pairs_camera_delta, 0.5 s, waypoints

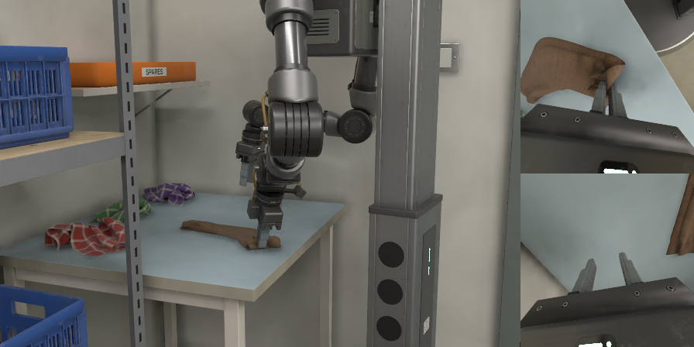R -41 21 1847, -15 96 24, -38 17 -91, 42. L 3 167 1493, -14 86 50, 23 52 -82, 7. Base. Camera 1236, -1 -98 -18

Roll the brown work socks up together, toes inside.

R: position x=+0 y=+0 z=+0 | L: position x=-1 y=-9 z=+2 rotation rx=-4.7 ry=+0.7 rz=-2.0 grip=-1 | base forward=+0 left=+0 turn_left=+0.0
